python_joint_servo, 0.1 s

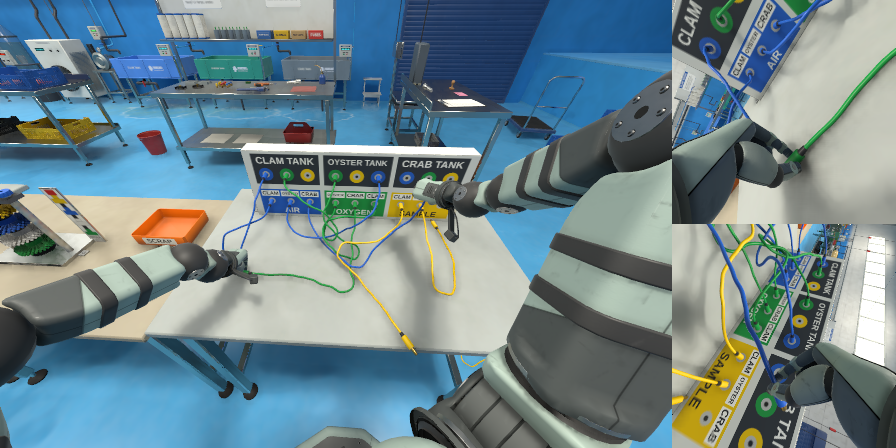R joints 168 19 -42 120 -24 18 -90, 482 -506 1005, 41 -69 -60, 88 48 5, 0, tips 13 33 105, 15 48 106, 5 38 52, -9 35 47. L joints 108 12 56 82 37 13 -45, 618 25 817, 11 7 -99, -90 43 -7, 2, tips 13 -30 104, 13 -50 105, 6 -38 53, -8 -36 46. Torso joints 629. Base. Head -27 41. Camera 129 -40 1370, 67 -34 -66, -45 -89 0
right.servo_j([2.926, 0.339, -0.733, 2.088, -0.411, 0.322, -1.574])
right.gripper.move(0.000)
right.move_thumb(0.013, 0.033, 0.105)
right.move_index(0.015, 0.048, 0.106)
right.move_middle(0.005, 0.038, 0.052)
right.move_ring(-0.009, 0.035, 0.047)
left.servo_j([1.880, 0.208, 0.971, 1.434, 0.647, 0.222, -0.787])
left.gripper.move(0.002)
left.move_thumb(0.013, -0.030, 0.104)
left.move_index(0.013, -0.050, 0.105)
left.move_middle(0.006, -0.038, 0.053)
left.move_ring(-0.008, -0.036, 0.046)
torso.move(0.629)
base.move(0.000, 0.000, 0.000)
head.move(-0.465, 0.723)

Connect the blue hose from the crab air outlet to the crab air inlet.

right.servo_j([2.823, 0.453, -0.823, 1.910, -0.735, 0.192, -1.790])
right.move_thumb(0.015, 0.056, 0.094)
right.move_index(0.017, 0.025, 0.094)
right.move_middle(0.005, 0.037, 0.053)
left.servo_j([1.881, 0.208, 0.971, 1.434, 0.648, 0.220, -0.787])
left.gripper.move(0.000)
left.move_thumb(0.014, -0.048, 0.097)
left.move_index(0.016, -0.032, 0.097)
